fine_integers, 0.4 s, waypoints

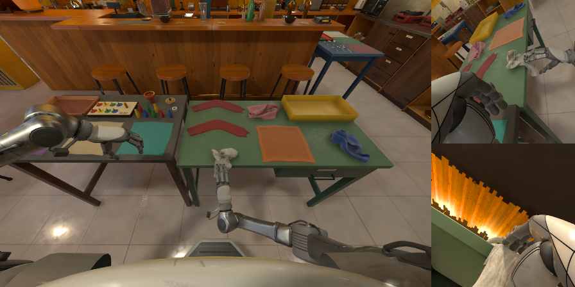R 500 -17 756, 97 9 -23, 23 2 97, 104, tips 9 -10 133, 25 112 135, 6 112 135, -11 113 132. L 461 343 1000, 0 0 -100, -50 87 0, 69, tips 12 -8 134, 25 -94 135, 7 -93 135, -11 -94 131. Base. Head 0 50. Camera 130 2 1458, 64 0 -77, 0 -100 0
49988,-1691,75599,13325,14507,11511,10370,884,-950,13306,2502,11173,13466,630,11190,13514,-1114,11255,13166,46087,34284,99976,-8047,30330,21,6924,1161,-809,13407,2502,-9370,13549,658,-9336,13545,-1146,-9422,13139,0,0,0,-16,8715

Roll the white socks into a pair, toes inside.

52996,-1577,75607,12335,13563,12209,10370,872,-970,13275,2498,11188,13461,629,11246,13512,-1088,11264,13170,46084,34300,99974,-8047,30331,17,6932,1143,-774,13396,2499,-9407,13547,653,-9326,13547,-1141,-9465,13133,-9,-2,0,-11,8715
